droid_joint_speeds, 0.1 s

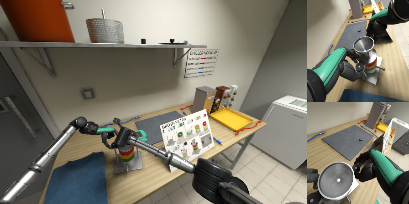R joints 48 2 -64 78 1 -98 117, 538 36 188, 29 20 -94, 57 -82 0, 22, tips 16 28 124, 24 65 126, 6 64 125, -10 43 56, -22 42 51. L joints 39 31 -28 73 74 -75 -26, 537 170 188, -23 -24 -94, -71 70 0, 36, tips 15 -21 124, 24 -72 125, 7 -72 125, -10 -40 66, -22 -39 59. Torso joints 445. Base. Camera 92 -10 683, 88 -11 -46, -12 -99 0

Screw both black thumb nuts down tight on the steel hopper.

[0.00, 0.00, 0.00, -0.01, 0.00, 0.01, 0.00, 0.93, -0.018, -0.090, 0.020, 0.012, 0.049, 0.012, 0.002, 0.034, 0.008, 0.000, 0.000, 0.000, 0.000, 0.000, 0.000, 0.01, -0.01, 0.00, -0.02, 0.00, 0.00, -0.01, 0.63, 0.000, 0.000, 0.000, 0.000, 0.000, 0.000, 0.000, 0.000, 0.000, 0.000, 0.000, 0.000, 0.000, 0.000, 0.000, 0.000, 0.000, 0.000, 0.00]
